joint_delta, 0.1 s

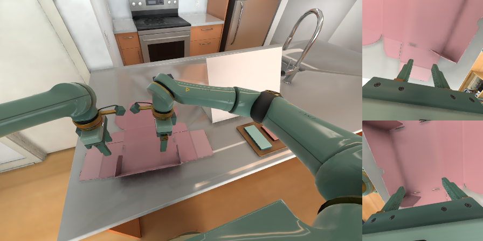R joints 73 24 -74 100 -143 112 130, 448 -53 91, 1 14 -99, 100 -9 0, 96. L joints 90 33 -93 101 116 -102 7, 463 135 101, 0 0 -100, -100 5 0, 48. Torso joints 388. Base. Camera 125 -25 521, 65 -22 -73, -32 -95 0

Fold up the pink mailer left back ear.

R452484530414507413461495 L473493522374485501376460 B500500500
